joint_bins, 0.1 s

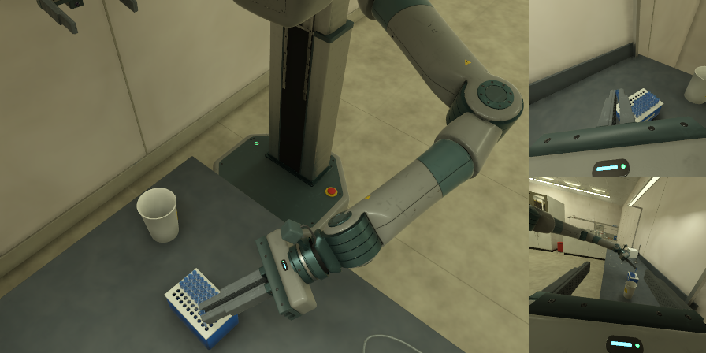R joints 39 47 -26 124 117 -49 140, 511 -81 321, 10 99 -7, 99 -9 5, 128. L joints 59 69 -68 82 -56 27 -49, 762 469 122, 75 -47 -46, -53 -85 1, 8. Torso joints 726. Camera 933 735 825, -48 -42 -77, -66 75 1

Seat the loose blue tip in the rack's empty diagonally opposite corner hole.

128 128 128 128 128 128 128 255 124 127 130 126 130 127 124 1 128
